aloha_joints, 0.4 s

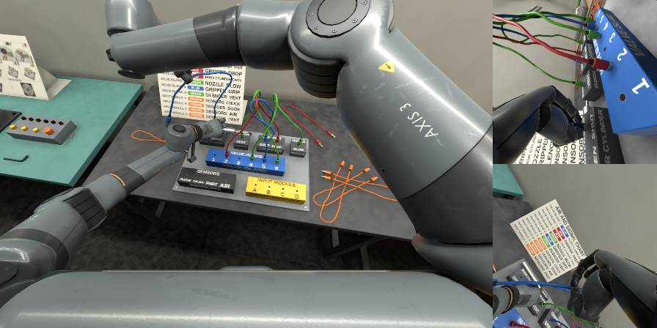R joints 111 4 -96 61 76 -82 73, 628 155 382, 2 -34 -94, 100 2 1, 0, tips 17 35 108, 24 51 109, 6 45 63, -14 42 56. L joints 33 36 -53 60 -46 13 50, 690 126 85, 66 0 -75, -26 94 -23, 6, tips 15 -33 124, 24 -54 123, 6 -58 124, -15 -76 121. Torso joints 775. Base. Head 0 57. Camera 116 -1 716, 54 0 -84, 0 -100 0
[0.574, 0.628, -0.926, 1.043, -0.797, 0.234, 0.870, 0.07, 0.015, -0.033, 0.124, 0.024, -0.054, 0.123, 0.006, -0.058, 0.124, -0.015, -0.076, 0.121, 1.929, 0.077, -1.679, 1.058, 1.321, -1.428, 1.279, 0.00, 0.017, 0.035, 0.108, 0.024, 0.051, 0.109, 0.006, 0.045, 0.063, -0.014, 0.042, 0.056, 0.775, 0.000, 0.000, 0.000, -0.001, 0.999]

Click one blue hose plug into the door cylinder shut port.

[0.734, 0.668, -1.160, 0.990, -0.934, 0.169, 1.199, 0.00, 0.020, -0.052, 0.118, 0.024, -0.049, 0.122, 0.006, -0.044, 0.116, -0.015, -0.076, 0.121, 1.923, 0.062, -1.680, 1.025, 1.324, -1.422, 1.261, 0.00, 0.018, 0.043, 0.105, 0.024, 0.045, 0.105, 0.006, 0.045, 0.063, -0.013, 0.042, 0.056, 0.774, 0.000, 0.000, 0.000, 0.000, 0.999]
